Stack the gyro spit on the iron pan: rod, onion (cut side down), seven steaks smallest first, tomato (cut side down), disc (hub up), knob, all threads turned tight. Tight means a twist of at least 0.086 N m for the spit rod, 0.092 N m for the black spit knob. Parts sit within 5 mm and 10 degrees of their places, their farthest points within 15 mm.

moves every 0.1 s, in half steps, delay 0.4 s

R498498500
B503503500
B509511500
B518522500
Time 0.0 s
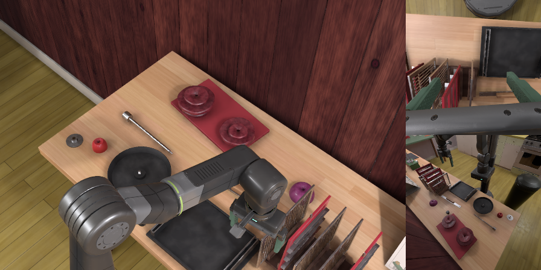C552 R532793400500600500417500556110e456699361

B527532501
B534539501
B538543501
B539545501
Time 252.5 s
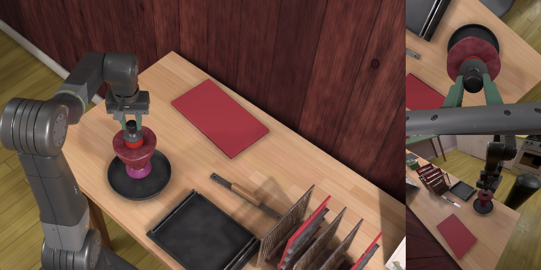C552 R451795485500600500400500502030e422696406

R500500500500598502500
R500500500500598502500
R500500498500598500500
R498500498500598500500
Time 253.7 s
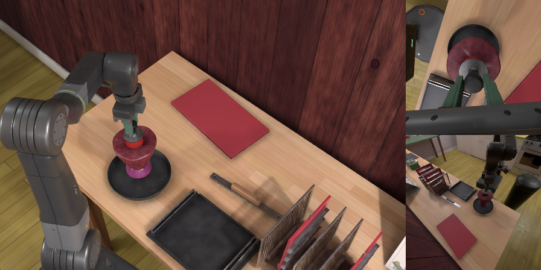C552 R451794485500600500532500595032e422696407

hold
hold
R500500498500500500496
R500500498500508500500
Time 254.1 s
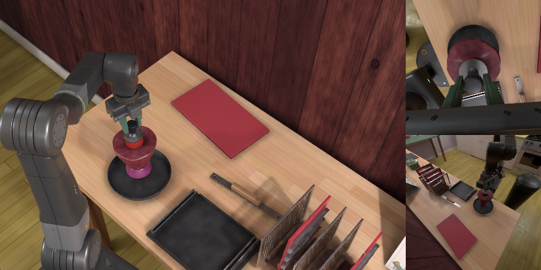C552 R451794485500600500584500555031e422696406

R500500498500540500500
R500500500500570500500
R500500500500552500500
R500500498500520500500
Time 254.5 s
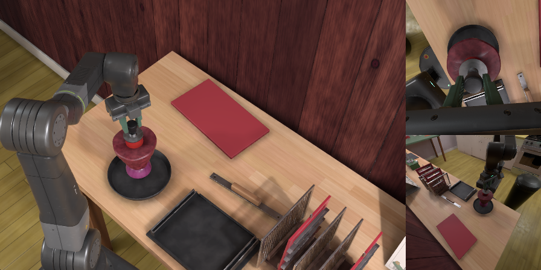C552 R451795484500600501586500550031e422696406

hold
hold
hold
R500500498500502500506
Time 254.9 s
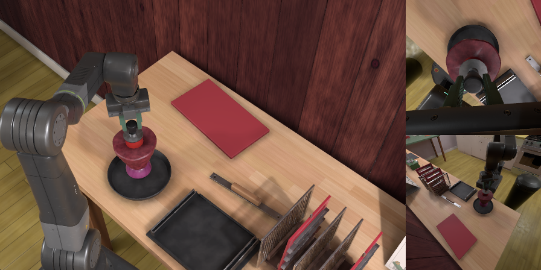C552 R451795485500600500598500518031e422696406

hold
hold
R500500498500502500511
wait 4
R500498500500500500500
hold
hold
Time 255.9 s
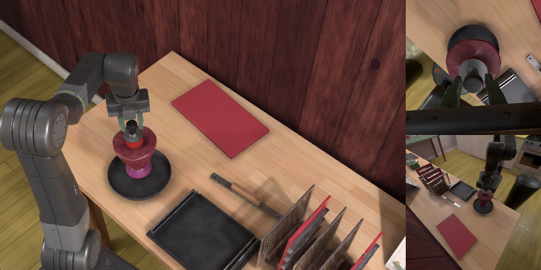C552 R451795484500600500598500517041e422696406

hold
R498482498500500500525
R498462498
R498438491
R494424482
R484432458
R476450440
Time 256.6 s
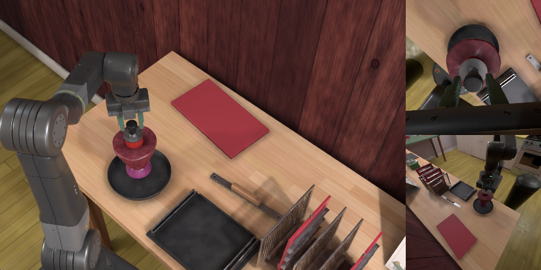C552 R451793484500600500599500517041e422696405

R476466438
R482478449
R487486465
R492492478
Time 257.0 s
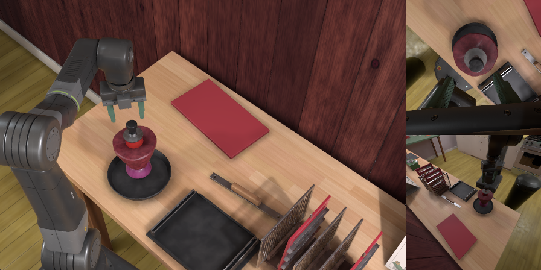C552 R449779480500600500599500517066e420695395

R496496491
R498498498
hold
hold
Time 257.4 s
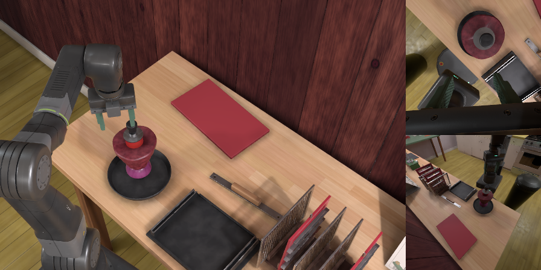C552 R445773469500600501599500517066e419696381

hold
hold
hold
hold
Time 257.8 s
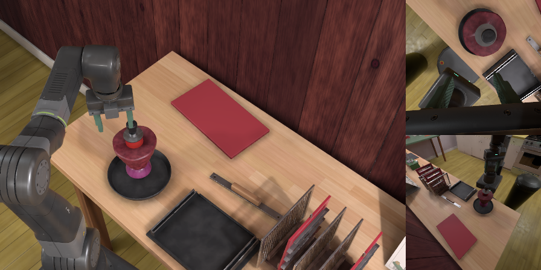C552 R444772467500600500599500517066e418696380

hold
hold
hold
hold
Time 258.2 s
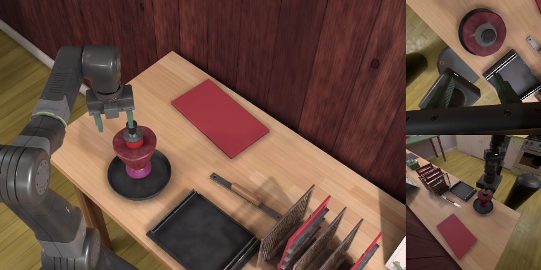C552 R444772467500600500599500517066e418696380

hold
hold
hold
hold
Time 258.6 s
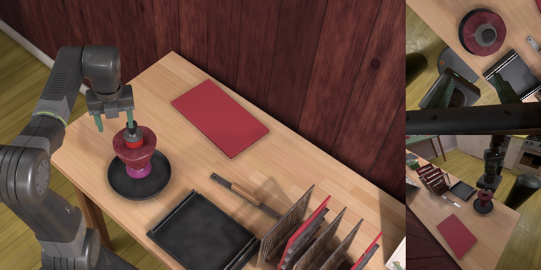C552 R444772467500600500599500517066e418696380

done
